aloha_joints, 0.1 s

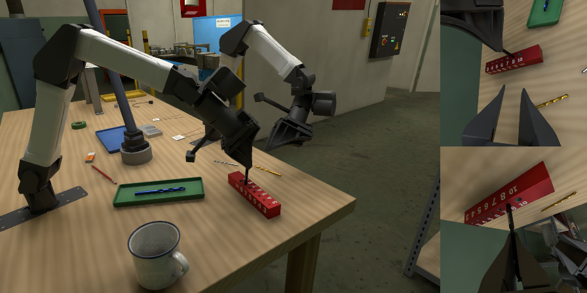R joints 48 25 90 20 91 1, 407 87 908, 48 52 -71, -73 68 0, 7. L joints -10 19 109 49 38 40, 394 202 917, 18 -77 -61, -67 36 -65, 28. Camera 789 -381 1230, -65 64 -41, 71 70 -3
[-0.167, 0.325, 1.895, 0.849, 0.657, 0.702, 0.37, 0.842, 0.439, 1.576, 0.346, 1.582, 0.016, 0.09]

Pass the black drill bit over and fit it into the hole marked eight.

[-0.167, 0.325, 1.895, 0.849, 0.657, 0.702, 0.37, 0.842, 0.410, 1.653, 0.260, 1.581, 0.016, 0.00]
